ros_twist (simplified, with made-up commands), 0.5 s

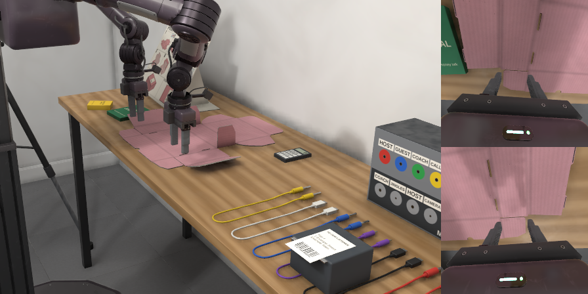R 380 -159 857, 1 5 -100, -1 -100 -5, 56. L 384 153 857, 1 -6 -100, -1 -100 6, 56. Base. Camera -319 -1491 1446, 50 79 -37, 85 -53 1

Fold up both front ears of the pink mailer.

right_twist: {linear: {x: -0.053, y: -0.019, z: -0.040}, angular: {x: -0.01, y: 0.01, z: 0.00}}
right_gripper: {position: 0.056}
left_twist: {linear: {x: -0.053, y: 0.021, z: -0.039}, angular: {x: 0.00, y: 0.00, z: 0.00}}
left_gripper: {position: 0.056}
cmd_vel: {linear: {x: 0.000, y: 0.000}, angular: {z: 0.000}}
